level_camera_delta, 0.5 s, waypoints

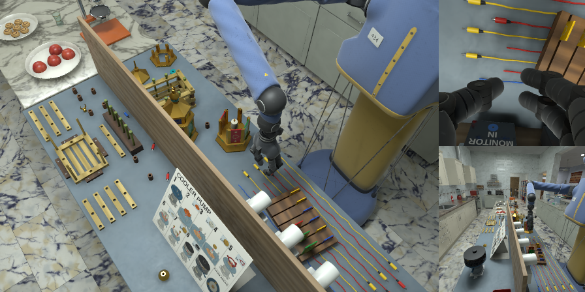R 173 1211 730, 4 100 -4, 67 -6 -74, 18, tips 0 -21 177, 15 19 178, -15 19 178. Base. Camera 2202, 0 83 56, 100 0 0

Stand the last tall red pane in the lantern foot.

R595519333500528500499t500500500i500500500m500500500 B500500500
